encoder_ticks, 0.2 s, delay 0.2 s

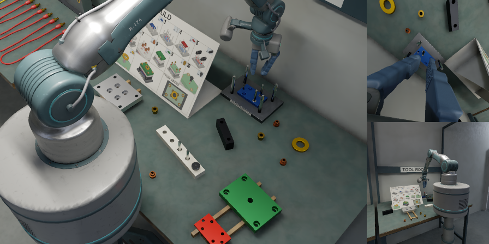R joints 6 61 79 0 40 -35, 680 -68 199, 0 0 -100, -49 87 0, 19. Torso joints 438. Base. Camera -175 -593 1156, 43 44 -79, 71 -70 0
2116,2739,2943,2049,2506,1648,19,438,0,0,2048

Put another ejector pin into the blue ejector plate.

2130,2656,3179,2049,2353,1680,19,438,0,0,2048
